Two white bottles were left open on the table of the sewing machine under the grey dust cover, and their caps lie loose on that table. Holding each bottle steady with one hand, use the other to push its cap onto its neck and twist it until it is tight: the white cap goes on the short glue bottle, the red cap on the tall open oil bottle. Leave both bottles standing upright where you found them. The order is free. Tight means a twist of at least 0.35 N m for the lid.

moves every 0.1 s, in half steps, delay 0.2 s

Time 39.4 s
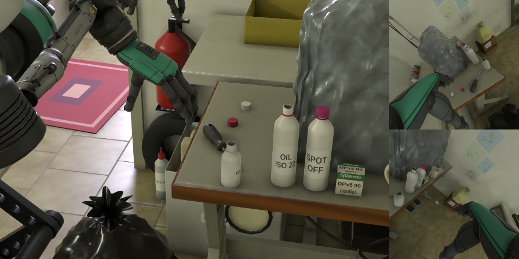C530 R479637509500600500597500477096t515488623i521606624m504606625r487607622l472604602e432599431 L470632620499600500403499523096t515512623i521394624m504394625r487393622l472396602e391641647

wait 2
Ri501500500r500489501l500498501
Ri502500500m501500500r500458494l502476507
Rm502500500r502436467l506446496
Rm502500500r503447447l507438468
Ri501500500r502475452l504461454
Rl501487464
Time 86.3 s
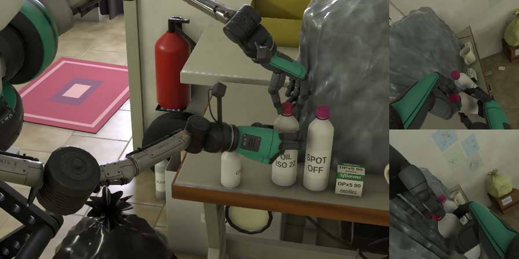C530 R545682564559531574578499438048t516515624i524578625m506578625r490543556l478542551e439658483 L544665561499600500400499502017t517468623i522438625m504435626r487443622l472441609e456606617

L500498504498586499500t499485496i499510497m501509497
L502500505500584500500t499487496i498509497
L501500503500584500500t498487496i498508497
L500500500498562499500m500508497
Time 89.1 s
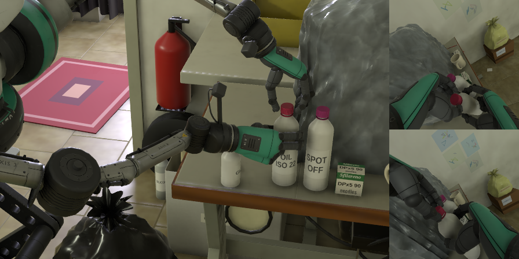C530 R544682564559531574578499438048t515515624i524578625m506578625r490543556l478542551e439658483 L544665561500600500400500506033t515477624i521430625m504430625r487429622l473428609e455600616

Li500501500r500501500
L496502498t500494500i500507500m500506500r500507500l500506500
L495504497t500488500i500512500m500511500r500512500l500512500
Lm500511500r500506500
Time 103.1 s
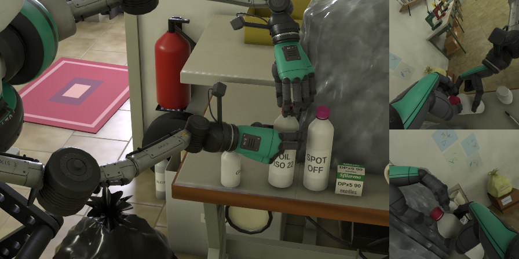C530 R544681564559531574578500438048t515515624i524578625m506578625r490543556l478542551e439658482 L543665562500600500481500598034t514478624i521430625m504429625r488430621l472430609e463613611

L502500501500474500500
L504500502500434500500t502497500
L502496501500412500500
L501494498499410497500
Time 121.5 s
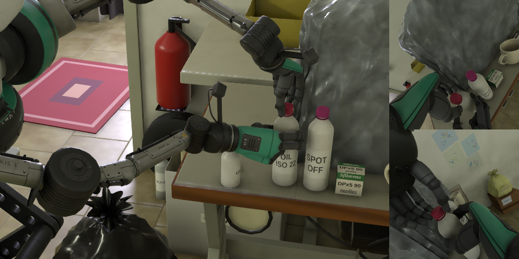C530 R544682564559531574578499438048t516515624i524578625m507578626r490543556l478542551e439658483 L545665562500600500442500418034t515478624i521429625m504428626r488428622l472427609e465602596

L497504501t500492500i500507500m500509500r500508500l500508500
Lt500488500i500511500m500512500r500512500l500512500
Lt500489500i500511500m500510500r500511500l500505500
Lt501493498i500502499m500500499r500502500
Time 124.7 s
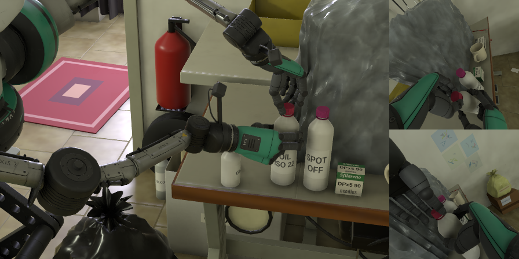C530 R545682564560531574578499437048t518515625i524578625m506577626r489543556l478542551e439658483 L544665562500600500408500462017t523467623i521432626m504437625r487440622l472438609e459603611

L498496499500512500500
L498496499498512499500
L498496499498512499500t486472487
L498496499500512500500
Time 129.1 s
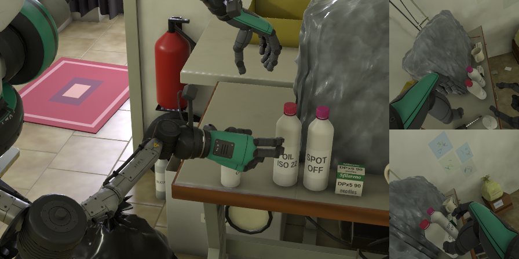C530 R528673543560531573577500437064t515508624i524586625m506587626r490540566l479539559e437662451 L527643566500600500405500470046t515483624i521423626m504423625r487422622l472421609e447598624

hold
hold
hold
hold
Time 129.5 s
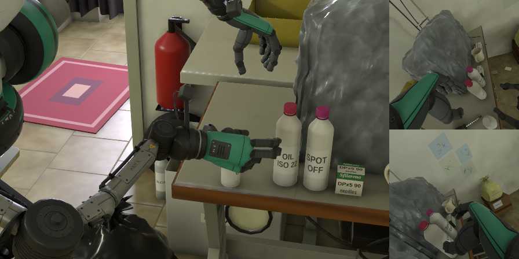C530 R528673542560531574577500437064t515508624i524586625m506587626r490540566l479539559e437662450 L527643566500600500405500470046t515483624i521423626m504423625r487422622l472421609e447598624

hold
hold
hold
hold
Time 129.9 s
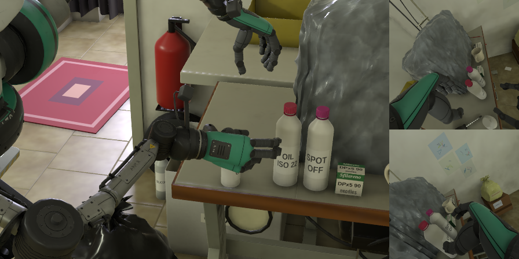C530 R528673542560531574578500437064t515508624i524586625m506587626r490540566l479539559e437662450 L527643566500600500405500470046t515483624i521423626m504423625r487422622l472421609e447598624

hold
hold
hold
hold
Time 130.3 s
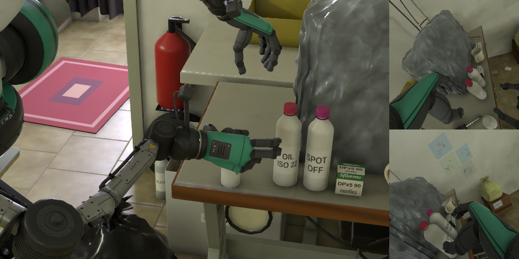C530 R528673542560531574578500437064t515508624i524586625m506587626r490540566l479539559e437662450 L527643566500600500405500470046t515483624i521423626m504423625r487422622l472421609e447598624

done
